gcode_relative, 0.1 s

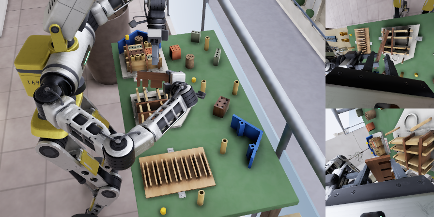R 407 11 198, -34 82 -47, 0 -50 -87, 59. L 353 52 262, 0 -50 -87, 0 87 -50, 28. Base. Camera 487 -951 1112, -7 67 -74, 100 9 -2

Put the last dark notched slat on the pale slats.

T1 G91 G1 X0.0 Y0.0 Z0.0 A0.0 B0.0 C0.0 S49.1
T2 G91 G1 X-0.5 Y-0.4 Z0.2
